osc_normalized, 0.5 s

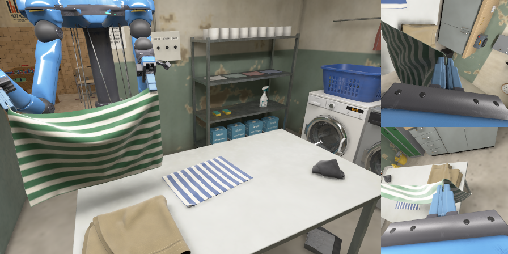R 587 -305 1287, 69 44 -57, 34 -90 -28, 2. L 583 135 1287, 76 -8 -64, 64 0 77, 6. Base. Camera 1386 -47 1476, -85 35 -39, 39 92 -3

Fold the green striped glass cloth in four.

[0.001, 0.002, -0.003, 0.000, 0.000, 0.000, 1.00, 0.000, 0.000, 0.000, 0.000, 0.000, 0.000, 0.85, 0.000, 0.000, 0.000]
